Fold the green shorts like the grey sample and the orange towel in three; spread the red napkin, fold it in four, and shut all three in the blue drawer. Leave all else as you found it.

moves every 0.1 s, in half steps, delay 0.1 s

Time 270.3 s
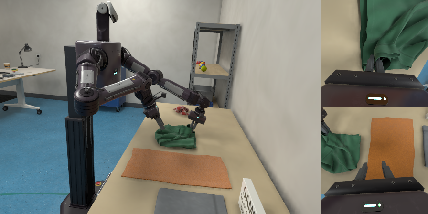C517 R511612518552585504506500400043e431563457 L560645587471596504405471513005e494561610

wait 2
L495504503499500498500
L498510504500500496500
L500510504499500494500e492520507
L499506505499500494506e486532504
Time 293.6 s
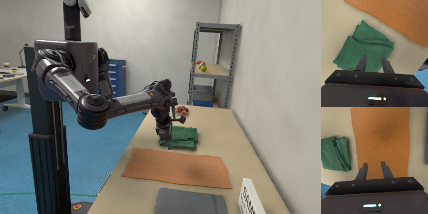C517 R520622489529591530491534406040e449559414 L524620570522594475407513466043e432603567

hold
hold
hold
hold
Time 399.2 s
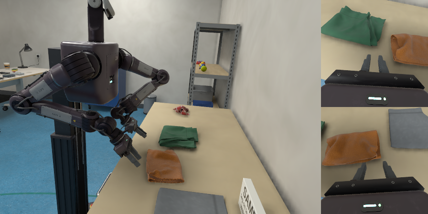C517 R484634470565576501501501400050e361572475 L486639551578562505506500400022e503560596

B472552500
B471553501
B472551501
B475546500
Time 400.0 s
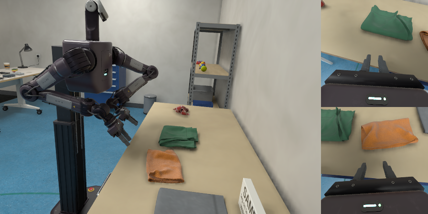C517 R467634514565576500501500400050e344573518 L470639595578562505506499400022e486560640

B500504500
B501507500
B500513500
B500520500
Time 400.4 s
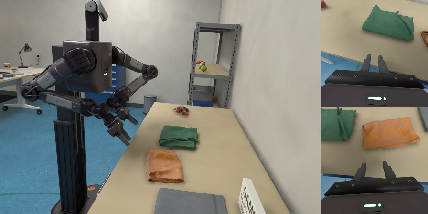C517 R468634515565576501501501400050e344573521 L470639596578562505506500400022e486560643

B500527500
B500532500
B499536500
B500541500
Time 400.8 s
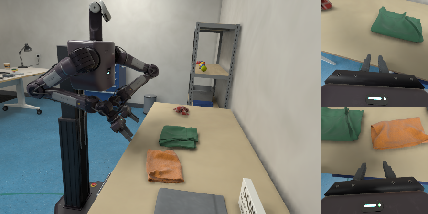C517 R469634528565576501501500400050e345573533 L471639609578562505506500400022e487559654

B500545500
B500549500
B500553500
B500557500
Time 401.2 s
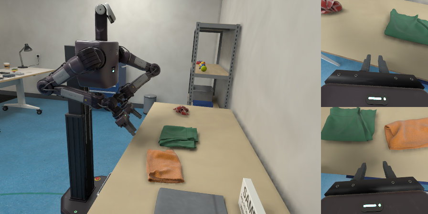C517 R472634548565576501501500400050e348573552 L474639629578562505507500400022e490560674

B500560500
B500562500
B500563500
B500564500
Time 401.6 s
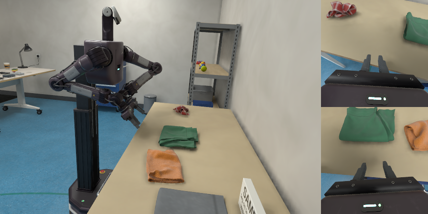C517 R475634576565576501501500400050e351573579 L478639657578562505506500400022e493560700

B500565500
B500565500
B500565500
B500564500
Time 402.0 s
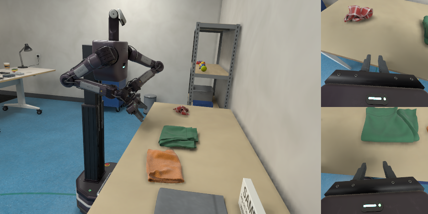C517 R479634604565576501501500400050e355573607 L481639686578562505506500400022e497560729

B500563500
B500560500
B500557500
B500555500
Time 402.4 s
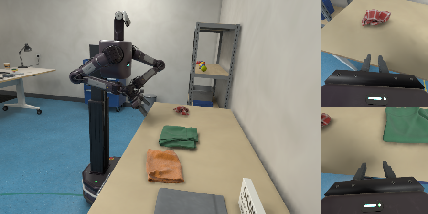C517 R483634632565576501501500400050e359573635 L485639713578562505506499400022e501560757

B500552500
B500548500
B500543500
B500538500
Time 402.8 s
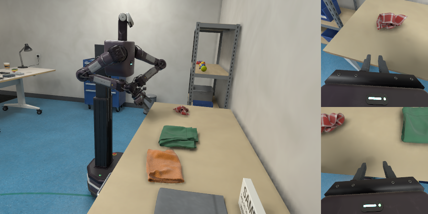C517 R486634655565576501501500400050e362573658 L488639736578562505506499400022e504560780

B500533500
B500528500
B500523500
B500517500
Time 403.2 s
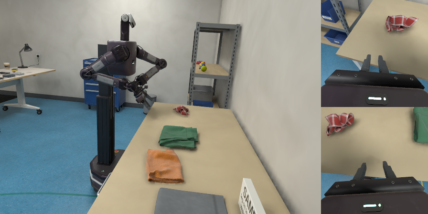C517 R488634669565576501501500400050e364573674 L490639750578562505506500400022e506560795

B500511500
B500505500
hold
hold
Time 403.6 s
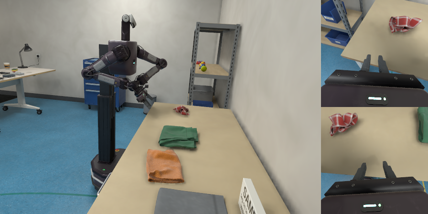C517 R488634673565576501501500400050e364573679 L490639754578562505506500400022e506560801

hold
hold
hold
Re499502491
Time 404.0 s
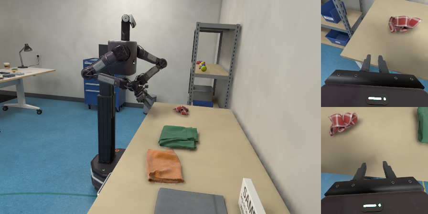C517 R488634672565576501501500400050e364573679 L490639753578562505506500400022e506560800

Re498506462
Re498510434
Re502510425
Re505508423
